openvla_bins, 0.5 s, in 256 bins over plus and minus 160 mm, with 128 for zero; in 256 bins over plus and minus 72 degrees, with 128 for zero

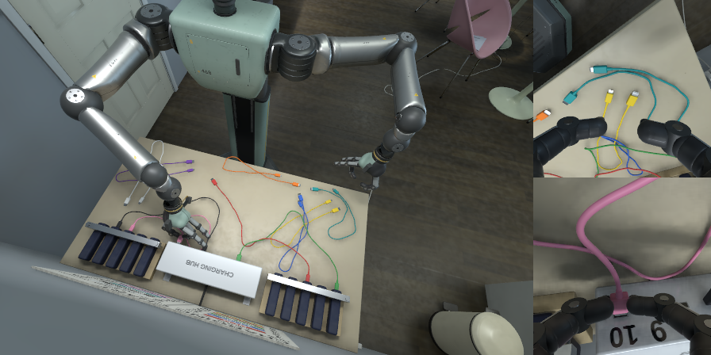R -318 223 912, -3 81 59, 98 15 -15, 10, tips 0 -16 130, 23 97 134, 0 11 131, -23 103 128. L 349 17 944, -23 57 79, 59 73 -35, 24, tips 0 22 129, 23 -102 129, 0 -20 130, -23 -102 129. Base. Camera 966, 5 -46 -89

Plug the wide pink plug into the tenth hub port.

125 139 121 128 128 128 0 128 128 128 128 128 128 128 128 128 128 128 128 128 128 128 128 128 128 49 128 128 128 128 128 128 128 128 128 128 128 128 128 128 128
